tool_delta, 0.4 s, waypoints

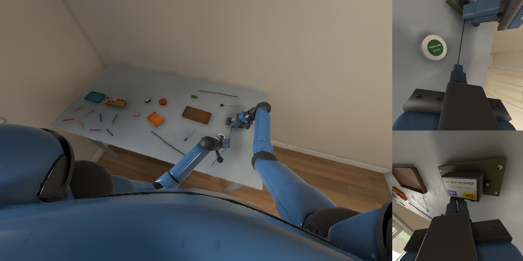R 246 752 480, -53 85 6, 82 53 -24, 8. L 192 746 345, 62 71 34, 78 -57 -24, 0. Base. Camera 1590, 0 86 51, 100 0 0

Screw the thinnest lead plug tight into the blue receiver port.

R500500501505500501515 L499499499500500500501 B500500500
